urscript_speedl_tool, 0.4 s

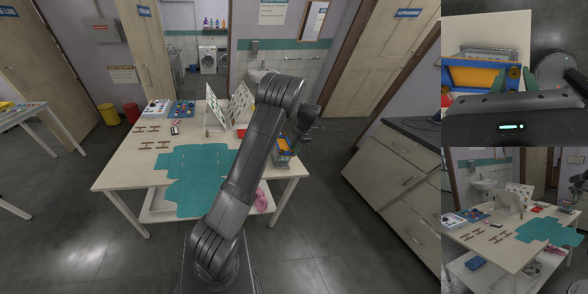R 395 530 597, 0 100 0, 10 0 -99, 33. Base. Head -4 40. Camera 674, 0 64 76, 100 0 0

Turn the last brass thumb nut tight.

speedl(in_tool([-0.001, -0.001, 0.000, -0.01, 0.02, -2.22]), a=5)
rq_move(178)
set_base([0.000, 0.000, 0.000])
set_head([0.00, 0.00])
